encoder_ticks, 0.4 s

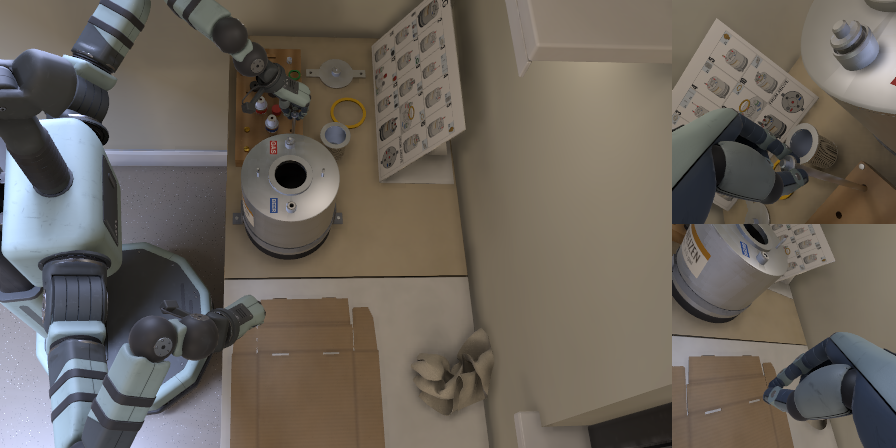R joints 159 78 67 133 78 -26 -60, 360 -264 1048, 0 0 -100, 83 56 0, 0, tips 13 37 104, 14 46 105, 5 37 57, -8 35 50. L joints 126 54 65 114 61 7 -41, 516 226 951, 0 -1 -100, -98 18 0, 0, tips 13 -31 104, 14 -48 106, 5 -36 59, -8 -34 52. Torso joints 655. Base. Camera 372 -599 2264, 14 38 -91, 99 -14 9
3857,2939,2815,3562,2935,1756,1365,0,13,37,104,14,46,105,5,37,57,-8,35,50,3479,2661,2793,3344,2747,2126,1583,0,13,-31,104,14,-48,106,5,-36,59,-8,-34,52,655,0,0,2048

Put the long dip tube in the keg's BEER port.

3857,2940,2815,3562,2935,1756,1365,0,13,39,103,14,44,104,5,37,57,-8,35,50,3484,2659,2795,3342,2752,2119,1584,0,13,-40,101,15,-38,103,5,-36,54,-8,-34,49,655,0,0,2048
